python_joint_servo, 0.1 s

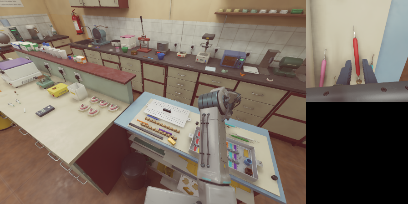R joints -3 62 -44 70 43 64 52, 664 -213 56, 0 0 -100, 100 -9 0, 23. Torso joints 554. Base. Camera 7 165 725, 75 14 -64, 18 -98 0
arm.servo_j([-0.051, 1.080, -0.762, 1.225, 0.747, 1.117, 0.906])
arm.gripper.move(0.023)
torso.move(0.554)
base.move(0.000, 0.000, 0.000)

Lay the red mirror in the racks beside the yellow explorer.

arm.servo_j([-0.047, 1.091, -0.756, 1.226, 0.753, 1.105, 0.909])
